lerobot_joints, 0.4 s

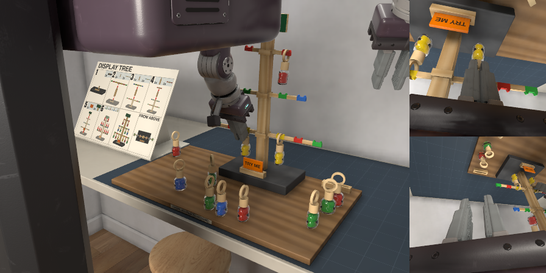R joints 38 21 38 119 -73 -29 8, 357 -284 327, 43 26 -86, -49 87 2, 21. L joints -23 60 42 79 23 -31 0, 459 67 134, 50 0 -87, 0 100 0, 4. Torso joints 981. Base. Camera -295 -415 432, 74 59 -32, 62 -78 -1
{"right_j1.pos": 37.6, "right_j2.pos": 20.6, "right_j3.pos": 37.7, "right_j4.pos": 119.1, "right_j5.pos": -73.3, "right_j6.pos": -29.4, "right_j7.pos": 7.6, "right_grip.pos": 23, "left_j1.pos": -23.4, "left_j2.pos": 59.6, "left_j3.pos": 42.4, "left_j4.pos": 79.1, "left_j5.pos": 23.1, "left_j6.pos": -30.9, "left_j7.pos": 0.3, "left_grip.pos": 5, "t1.pos": 981.3, "forward.pos": 0.0, "left.pos": 0.0, "turn_left.pos": 0.0}

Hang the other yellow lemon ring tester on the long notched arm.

{"right_j1.pos": 37.6, "right_j2.pos": 20.6, "right_j3.pos": 37.7, "right_j4.pos": 119.1, "right_j5.pos": -73.3, "right_j6.pos": -29.4, "right_j7.pos": 7.6, "right_grip.pos": 23, "left_j1.pos": -23.5, "left_j2.pos": 59.7, "left_j3.pos": 42.4, "left_j4.pos": 79.0, "left_j5.pos": 23.1, "left_j6.pos": -30.9, "left_j7.pos": 0.4, "left_grip.pos": 25, "t1.pos": 981.2, "forward.pos": 0.1, "left.pos": 0.1, "turn_left.pos": 0.0}
